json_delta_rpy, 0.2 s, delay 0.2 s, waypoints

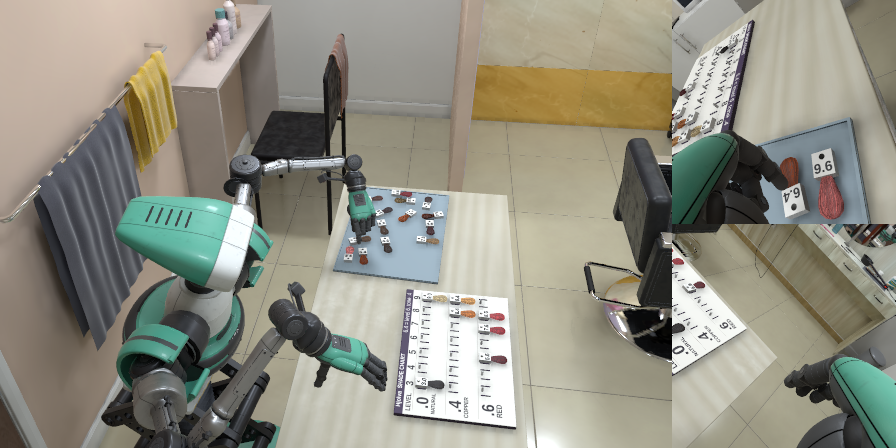R 501 -206 1172, 1 1 -100, 92 38 1, 96, tips 15 -12 123, 21 106 124, 4 106 125, -13 107 122, -28 104 102. L 309 561 903, 0 0 -100, -49 87 0, 30, tips 15 -16 125, 15 -78 126, 6 -43 74, -10 -40 66, -21 -39 60. Base. Camera 735 -1010 2191, -24 76 -61, 96 28 -2

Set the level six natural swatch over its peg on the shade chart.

{"right": {"position": {"x": 0.7, "y": 0.7, "z": -0.1}, "rotation": {"roll": 0.0, "pitch": 0.0, "yaw": -0.3}, "thumb": {"thumb_x": -0.1, "thumb_y": 0.0, "thumb_z": 0.0}}, "left": {"position": {"x": -16.1, "y": 26.6, "z": -15.8}, "rotation": {"roll": 0.2, "pitch": 0.5, "yaw": 1.0}, "thumb": {"thumb_x": 0.1, "thumb_y": -0.1, "thumb_z": 0.0}, "index": {"index_x": -0.1, "index_y": 0.2, "index_z": 0.0}, "middle": {"middle_x": -0.3, "middle_y": -0.2, "middle_z": -0.4}, "little": {"little_x": 0.0, "little_y": 0.0, "little_z": -1.5}}, "base": {"forward": 0.6, "left": 0.2, "turn_left": 0.0}}
